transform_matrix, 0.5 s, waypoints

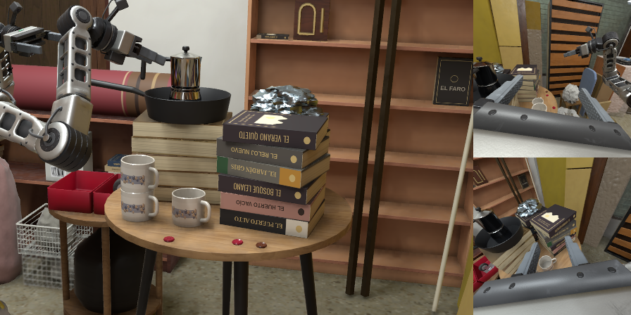R 397 -394 479, 91 -10 -41, -9 -100 5, 50. L 327 -10 481, 41 -91 -7, -90 -39 -17, 110. Camera -440 -1627 652, 65 72 -27, 75 -66 3
right matrix: 0.408 -0.085 0.909 0.397 0.010 -0.995 -0.098 -0.394 0.913 0.050 -0.405 0.479; gripper: 0.050
left matrix: -0.129 -0.903 0.409 0.327 -0.134 -0.393 -0.910 -0.010 0.982 -0.173 -0.071 0.481; gripper: 0.110

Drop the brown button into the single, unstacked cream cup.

right matrix: 0.617 -0.172 0.768 0.481 -0.093 -0.985 -0.145 -0.457 0.782 0.018 -0.623 0.313
left matrix: -0.130 -0.903 0.409 0.326 -0.134 -0.393 -0.910 -0.010 0.982 -0.173 -0.070 0.482
